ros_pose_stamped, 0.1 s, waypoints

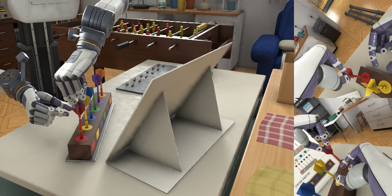R 583 -165 106, 63 73 -28, 76 -65 0, 7, tips 15 31 124, 15 63 126, 7 43 74, -10 40 66, -22 39 59. L 664 -166 152, 17 2 -98, -18 98 -1, 0, tips 16 -34 124, 17 -47 124, 6 -46 63, -10 -43 56, -22 -42 51. Base. Camera 1279 -425 448, -72 57 -40, 62 78 0
right_pose: {position: {x: 0.5827, y: -0.1652, z: 0.1057}, orientation: {x: -0.726, y: -0.334, z: -0.546, w: 0.251}}
right_gripper: {position: 0.0073}
right_thumb: {thumb_x: 0.0155, thumb_y: 0.0307, thumb_z: 0.1243}
right_index: {index_x: 0.0154, index_y: 0.0630, index_z: 0.1257}
right_middle: {middle_x: 0.0065, middle_y: 0.0430, middle_z: 0.0739}
right_ring: {ring_x: -0.0102, ring_y: 0.0399, ring_z: 0.0657}
right_little: {little_x: -0.0217, little_y: 0.0395, little_z: 0.0594}
left_pose: {position: {x: 0.6643, y: -0.1663, z: 0.1523}, orientation: {x: -0.091, y: 0.992, z: 0.003, w: 0.087}}
left_gripper: {position: 0.0000}
left_thumb: {thumb_x: 0.0156, thumb_y: -0.0338, thumb_z: 0.1243}
left_index: {index_x: 0.0172, index_y: -0.0475, index_z: 0.1244}
left_middle: {middle_x: 0.0064, middle_y: -0.0455, middle_z: 0.0629}
left_ring: {ring_x: -0.0101, ring_y: -0.0427, ring_z: 0.0560}
left_little: {little_x: -0.0219, little_y: -0.0415, little_z: 0.0511}
base: {forward: 0.0000, left: 0.0000, turn_left: 0.000}

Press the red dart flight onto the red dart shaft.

right_pose: {position: {x: 0.5824, y: -0.1645, z: 0.1059}, orientation: {x: -0.723, y: -0.336, z: -0.548, w: 0.253}}
right_gripper: {position: 0.0078}
right_thumb: {thumb_x: 0.0155, thumb_y: 0.0308, thumb_z: 0.1243}
right_index: {index_x: 0.0158, index_y: 0.0627, index_z: 0.1258}
right_middle: {middle_x: 0.0065, middle_y: 0.0431, middle_z: 0.0730}
right_ring: {ring_x: -0.0102, ring_y: 0.0399, ring_z: 0.0655}
right_little: {little_x: -0.0215, little_y: 0.0392, little_z: 0.0595}
left_pose: {position: {x: 0.6643, y: -0.1664, z: 0.1398}, orientation: {x: -0.086, y: 0.993, z: 0.009, w: 0.078}}
left_gripper: {position: 0.0003}
left_thumb: {thumb_x: 0.0216, thumb_y: -0.0623, thumb_z: 0.1117}
left_index: {index_x: 0.0226, index_y: -0.0223, index_z: 0.1104}
left_middle: {middle_x: 0.0064, middle_y: -0.0455, middle_z: 0.0628}
left_ring: {ring_x: -0.0102, ring_y: -0.0429, ring_z: 0.0558}
left_little: {little_x: -0.0211, little_y: -0.0415, little_z: 0.0516}
base: {forward: -0.0001, left: 0.0001, turn_left: 0.000}
